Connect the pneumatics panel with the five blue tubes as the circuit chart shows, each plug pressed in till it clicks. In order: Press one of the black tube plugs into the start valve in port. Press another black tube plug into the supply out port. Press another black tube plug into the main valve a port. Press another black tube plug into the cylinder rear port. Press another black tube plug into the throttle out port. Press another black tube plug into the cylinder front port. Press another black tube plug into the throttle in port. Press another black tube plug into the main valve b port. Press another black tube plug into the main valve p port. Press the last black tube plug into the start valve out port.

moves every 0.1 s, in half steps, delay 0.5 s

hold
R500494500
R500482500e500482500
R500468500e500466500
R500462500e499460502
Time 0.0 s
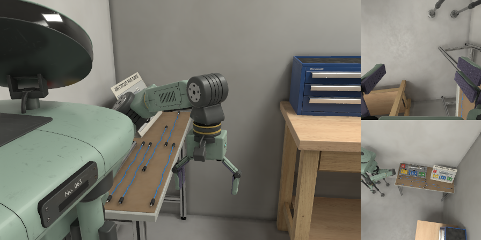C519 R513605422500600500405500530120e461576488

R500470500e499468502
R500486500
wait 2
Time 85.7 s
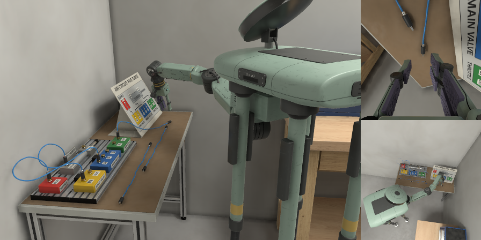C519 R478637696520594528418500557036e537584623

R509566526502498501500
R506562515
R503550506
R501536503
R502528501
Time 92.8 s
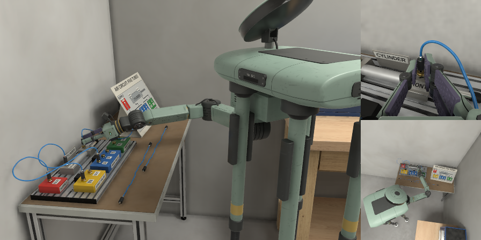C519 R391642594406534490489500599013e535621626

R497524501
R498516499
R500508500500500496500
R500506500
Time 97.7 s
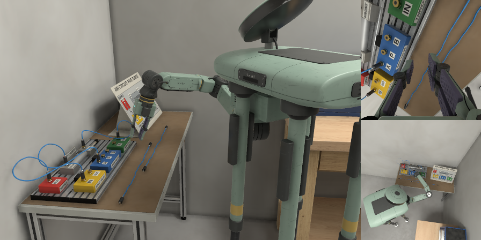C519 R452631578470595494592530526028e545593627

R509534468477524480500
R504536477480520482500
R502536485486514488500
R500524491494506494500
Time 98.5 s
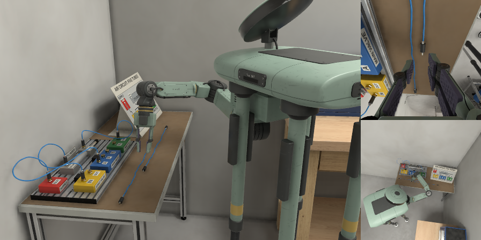C519 R459641563493595469599503486028e540599627

R500520500e497518501
R498542499500498500500
R498550499
R498542499499498502500
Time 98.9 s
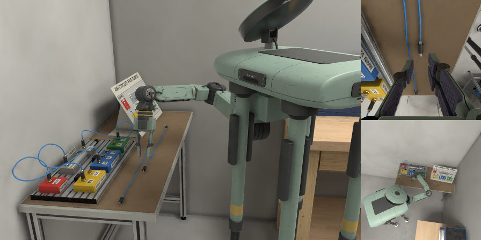C519 R459645562495594466599500483028e540601627

R500534500
R500526500
R500520500
R500512500
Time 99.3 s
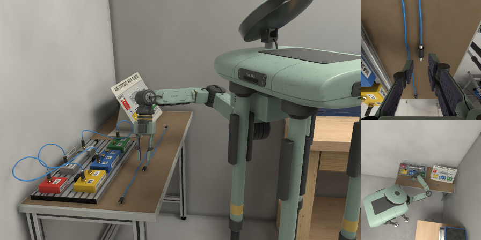C519 R459651562495594466599499484028e539604627

R500506500
R500504500500500500472
hold
hold
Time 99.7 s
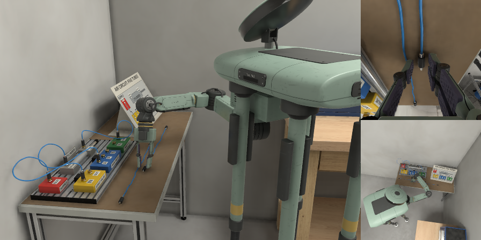C519 R459658561495594466599500485028e540608628

hold
hold
hold
hold
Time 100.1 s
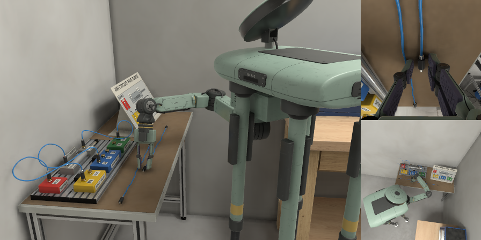C519 R459658561495594466599500485026e540609628

hold
hold
hold
R497482501
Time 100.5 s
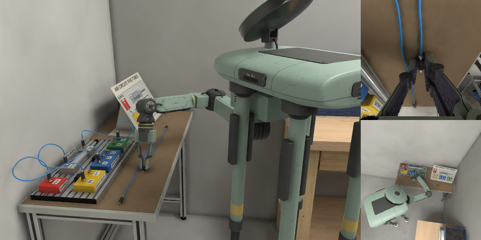C519 R459658561495594466599500485013e540609628

R496462502503498502500
R496456502511490509500
R495458504518480517500
R493460508521476519500
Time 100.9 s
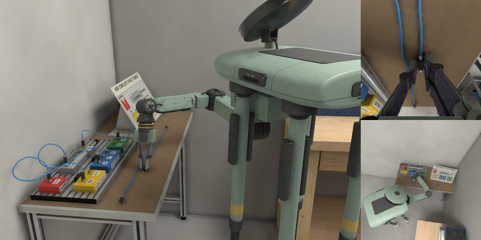C519 R459658561495594466599500485013e540609628

R492464509521478519500
R490466510521478519500
R488466514523478520500e504478498
R487468515523476520500
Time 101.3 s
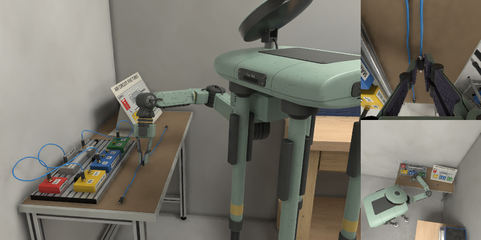C519 R458651562492595471599506490013e539604628

R486472517523476520500
R483474518521478519500
R482476520523478520500
R483478522523478520500
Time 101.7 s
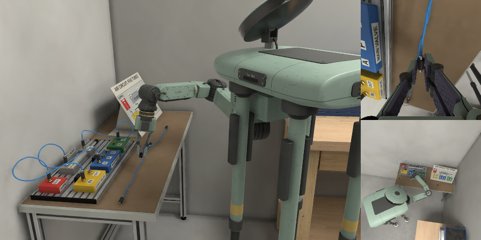C519 R456643564481597484597520510013e540597627

R482480524521476519500
R479482525520476521500
R479484525522476522500
R479486525525478521500
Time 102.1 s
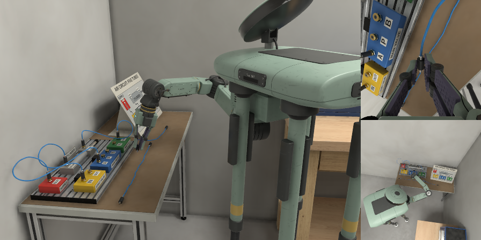C519 R453637568468595496590531531013e541593626

R479488525523478520500
R480490528523476520500
R479490529521478519500
R477492528520478521500
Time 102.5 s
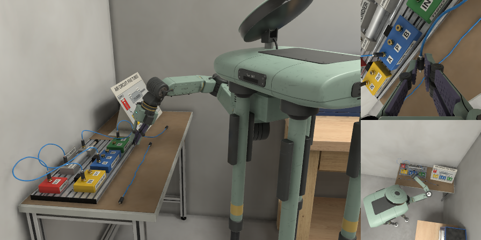C519 R448633573454589504577538552013e545591627

R477494528522476522500
R479496529523476520500
R479496529523476520500
R477498528522478522500
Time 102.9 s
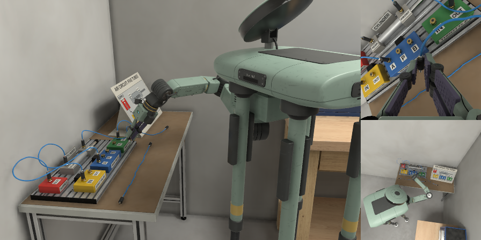C519 R444630579440579510561537570013e550592628

R476500530522478522500
R477502533522476522500
R478504531521476519500
R478506531523478520500
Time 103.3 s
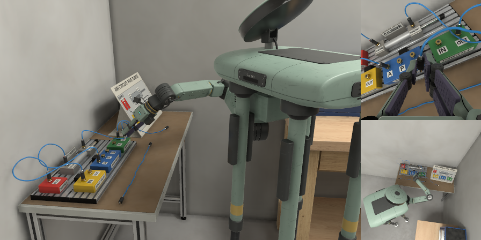C519 R439629585427568510541532585013e557596630

R476510530522478522500
R476514530522476522500
R479516529521478519500
R480522528517484514500
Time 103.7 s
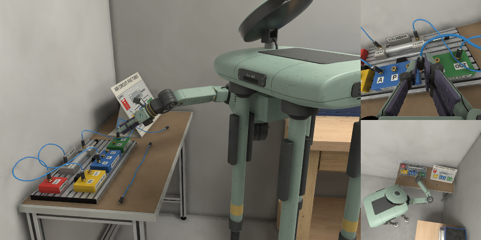C519 R433629592416554506521522595013e563603631

R483528522510490510500e503516499
R488530514e500514500
R494526506500498500500e500518500
R499516502e500512500
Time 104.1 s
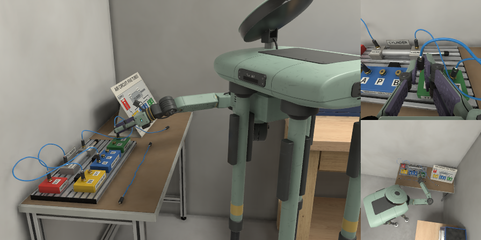C519 R428631598408540499502507600013e568611631

Re500500500
R500500500
hold
hold
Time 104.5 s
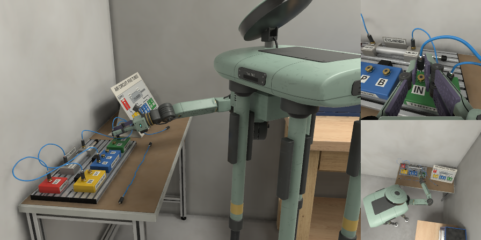C519 R425637602406534495495500600013e569615631

hold
R499506502
R499512502
R499516502
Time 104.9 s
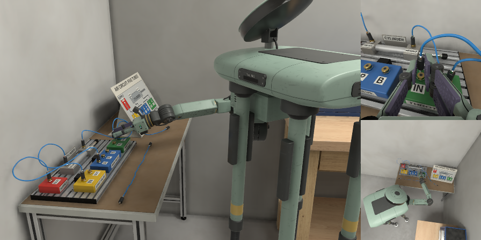C519 R425639602406534495494501600013e569616631

R500514500
R500512500
R500512500
hold
hold
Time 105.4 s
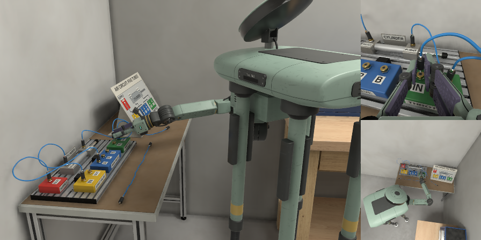C519 R425640603406534495494501600013e569617631

hold
R499514502
R497524501500500496500
R497528501e491500500
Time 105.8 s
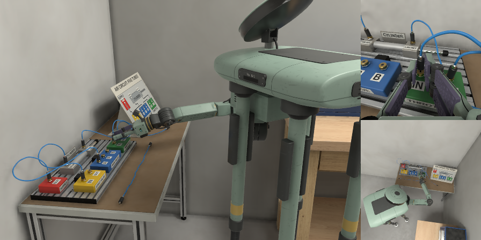C519 R425642602406534494494501600013e569620631

R497532501499502493500
R497530501
R499524502
R499514502500500496500
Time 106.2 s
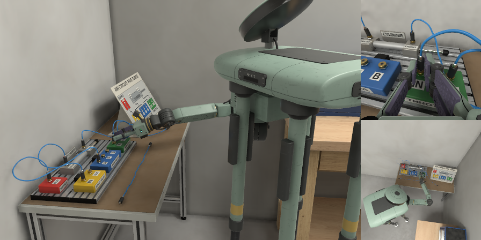C519 R425643602406533494494500600013e569621631

R499506502
R499504502
R499504502499500497500
hold
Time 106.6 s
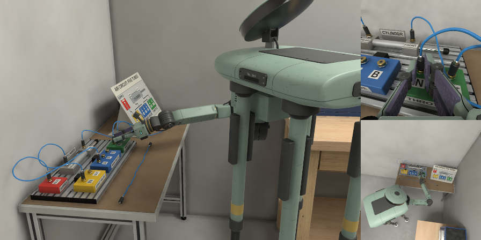C519 R424645602406533495495500600013e569622631

hold
R501500503
R501496503
R501494503
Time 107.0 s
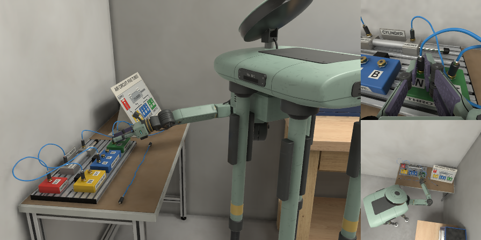C519 R424645602406534494494500600013e569621631

R499494502502502501500
hold
hold
R501494503501500503515
